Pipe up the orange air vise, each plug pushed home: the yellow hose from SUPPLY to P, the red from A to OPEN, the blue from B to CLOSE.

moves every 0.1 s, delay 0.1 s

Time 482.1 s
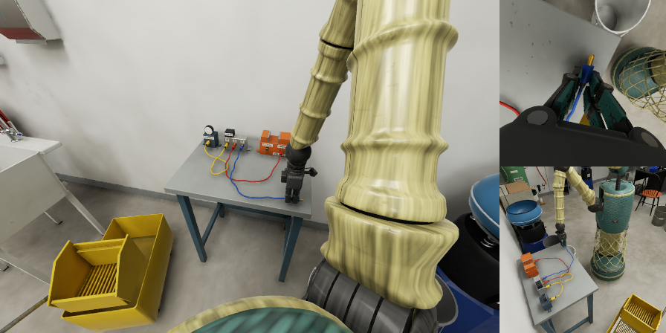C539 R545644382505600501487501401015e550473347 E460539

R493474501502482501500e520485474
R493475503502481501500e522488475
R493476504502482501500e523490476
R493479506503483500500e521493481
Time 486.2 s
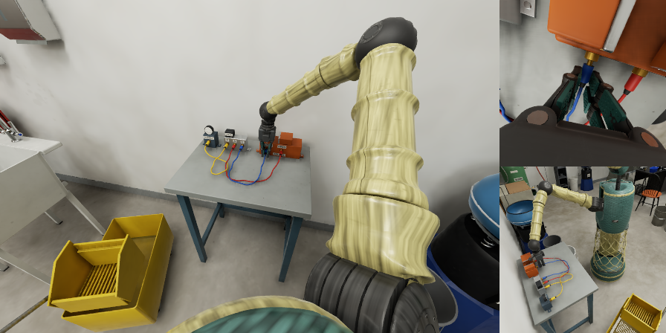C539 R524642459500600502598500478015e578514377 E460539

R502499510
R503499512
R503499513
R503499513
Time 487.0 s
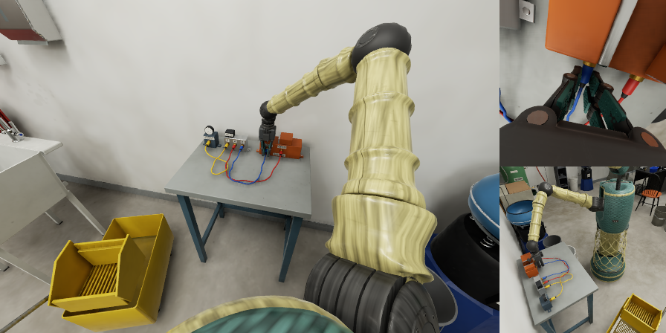C539 R525642462500600499598500478015e578516379 E460539

hold
R502499508e504501499
R501499504e504498497
R500498501e501496497
R500498499502500500500e500495498
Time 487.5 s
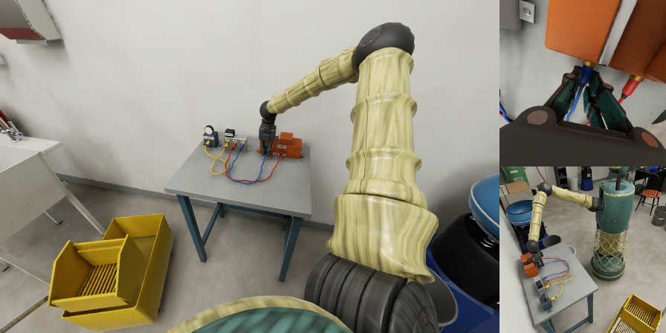C539 R524642461500600501598500478015e579516378 E460539

R499498498
hold
hold
R500498499500500500515
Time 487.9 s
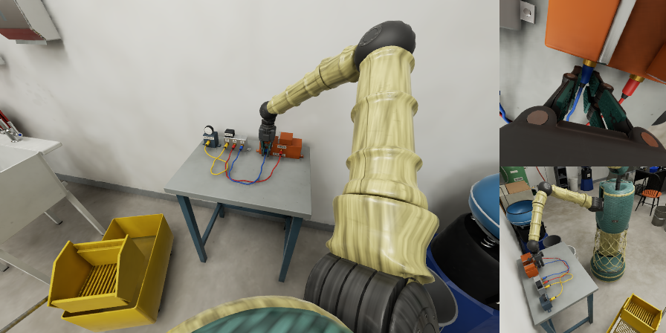C539 R524643460500600502598500478015e579515377 E460539

R499498499
R499498498
hold
R500498499
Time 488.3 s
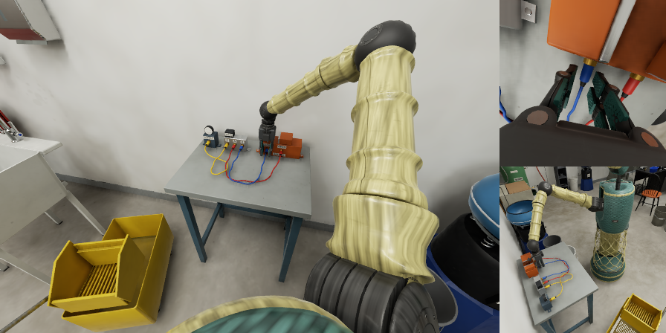C539 R524642460500600502598500478030e579515377 E460539

R500492498
R499484495500500500503
R497474487501500500500
R495468478503500500520e509474479
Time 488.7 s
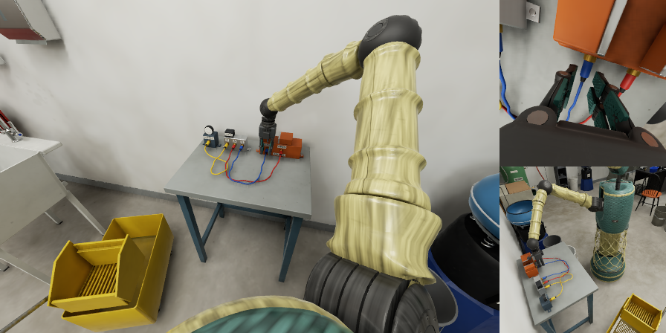C539 R524638459500600502598500478033e580513375 E460539

R492465471506500501500e511467472
R492466466509500501523e508461466
R491467464511500501500e503457462
R491468463512500502521
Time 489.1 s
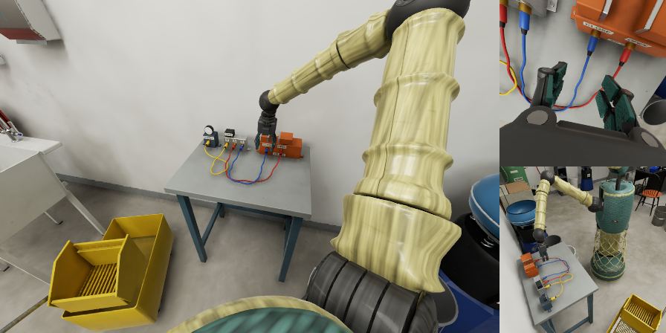C539 R521623446498599513598505478068e583498364 E460539

R491471465511500502500
R492474469510500501510
R494480477507500501500
R496486484505500501500e495483480
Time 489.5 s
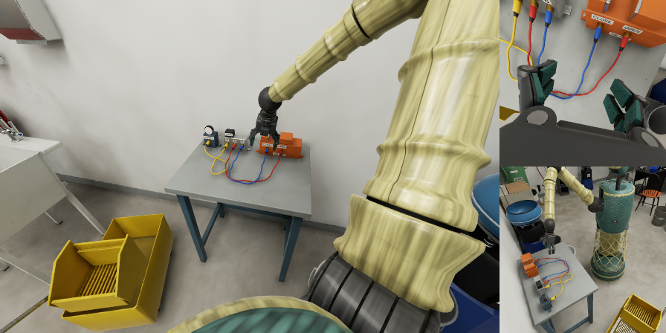C539 R518611432496595530597511480090e580479346 E460539

R499493493e499493491
hold
R499500500
hold
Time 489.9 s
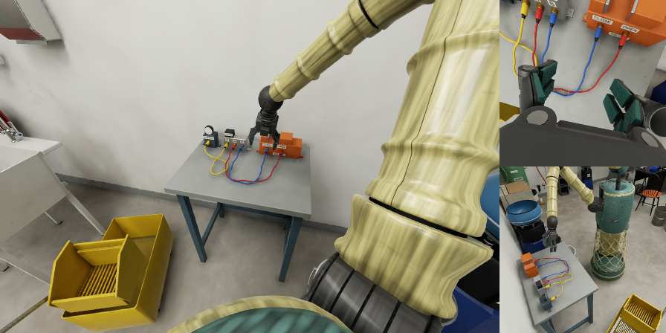C539 R517608429495594533597512480090e578475340 E460539

hold
hold
hold
hold
hold
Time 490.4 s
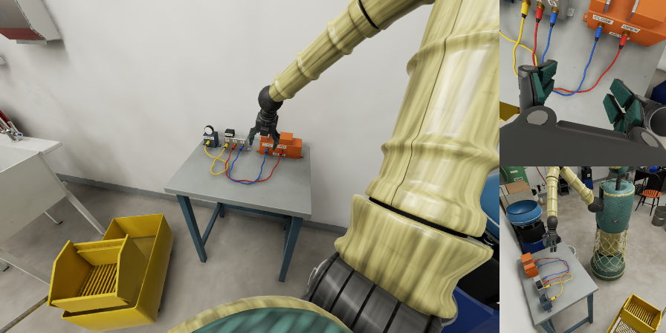C539 R517608429495594533597512480090e578475340 E460539

hold
hold
hold
hold
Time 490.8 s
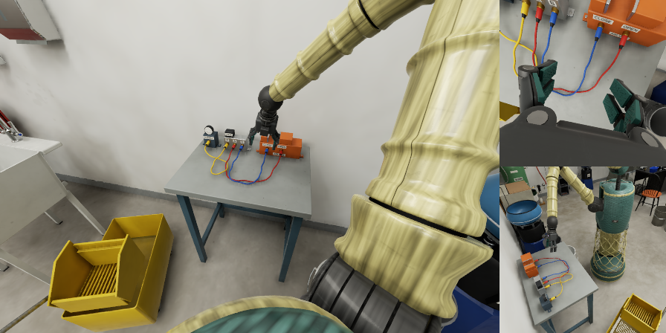C539 R517608429495594533597512480090e578475340 E460539

hold
hold
hold
hold
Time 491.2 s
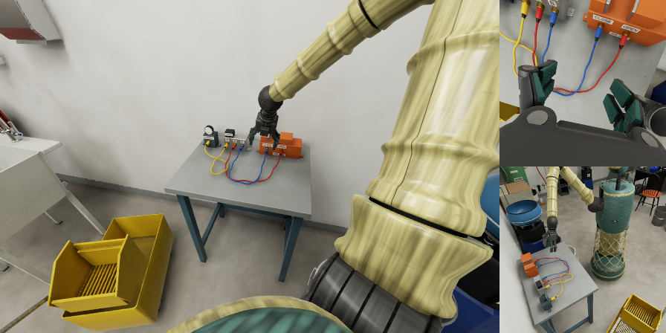C539 R517608429495594533597512480090e578475340 E460539

done
